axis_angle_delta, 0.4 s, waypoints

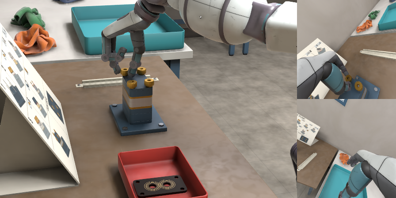R 545 -430 444, 0 0 -100, 100 0 0, 119, tips 21 -14 152, 30 130 154, 6 130 155. L 739 124 134, 0 0 -100, -89 45 0, 10, tips 21 -34 153, 24 -76 155, 8 -54 92. Camera 837 1342 585, -12 -91 -40, -99 13 1

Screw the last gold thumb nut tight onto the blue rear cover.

right position: 0.0 0.1 0.0
left position: 0.0 -0.2 -0.1; rotation: 0.01 -0.01 -1.00 23.5; gripper: 0.0; thumb: 0.2 -1.9 -0.5; index: 0.2 1.5 -0.5; middle: 0.0 0.0 -0.7
